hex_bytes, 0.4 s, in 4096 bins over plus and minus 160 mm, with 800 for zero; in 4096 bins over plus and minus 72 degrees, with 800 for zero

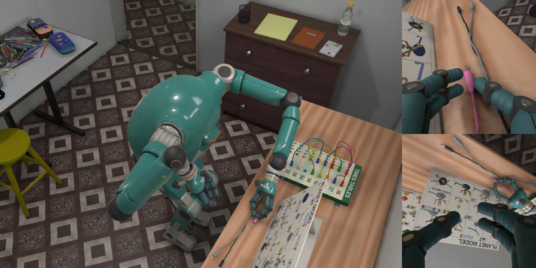R 43 1113 775, 50 86 -4, -1 4 100, 22, tips 0 -20 145, 12 19 146, -12 19 146. L 236 1409 900, -39 54 -75, -59 47 65, 13, tips 0 15 145, 12 -15 146, -12 -14 146. Base. Camera 2193, 0 72 69, 100 0 0

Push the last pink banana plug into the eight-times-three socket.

800800800800800800D2380080080080080080080080080079683D85B800800800F8F8007D280C80083F809800842809800800800
